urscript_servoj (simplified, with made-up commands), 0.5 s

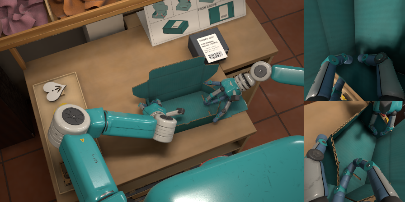R joints 44 57 -63 100 122 -39 18, 420 -122 34, 1 85 -52, 100 -1 0, 126, tips 0 -73 123, 5 0 124, 0 75 122, -4 0 123. L joints 84 31 -104 114 -150 79 -19, 468 82 33, 70 0 -72, -54 -66 -52, 20, tips 0 19 121, 13 0 121, 0 -15 120, -14 0 120. Torso joints 473. Base. Camera -56 225 1168, 43 -13 -89, -33 -94 -2
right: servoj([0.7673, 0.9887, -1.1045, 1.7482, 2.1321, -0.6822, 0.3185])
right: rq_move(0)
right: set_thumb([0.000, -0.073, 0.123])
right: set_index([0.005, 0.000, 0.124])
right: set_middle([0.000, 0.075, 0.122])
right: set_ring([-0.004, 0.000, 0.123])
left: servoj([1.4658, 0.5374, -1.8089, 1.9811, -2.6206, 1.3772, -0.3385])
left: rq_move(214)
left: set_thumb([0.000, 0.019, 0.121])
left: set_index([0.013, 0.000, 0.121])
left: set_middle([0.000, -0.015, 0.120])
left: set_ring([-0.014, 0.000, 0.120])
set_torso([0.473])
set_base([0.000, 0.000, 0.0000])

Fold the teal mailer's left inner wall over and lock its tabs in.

right: servoj([0.7662, 0.9901, -1.1038, 1.7482, 2.1323, -0.6794, 0.3204])
right: rq_move(14)
right: set_thumb([0.000, -0.065, 0.125])
right: set_index([-0.005, 0.000, 0.118])
right: set_middle([0.000, 0.064, 0.126])
right: set_ring([0.005, 0.000, 0.118])
left: servoj([1.4581, 0.5251, -1.8181, 1.9744, -2.6465, 1.3937, -0.3216])
left: rq_move(217)
left: set_index([0.018, 0.000, 0.121])
left: set_middle([0.000, -0.013, 0.119])
left: set_ring([-0.013, 0.000, 0.119])
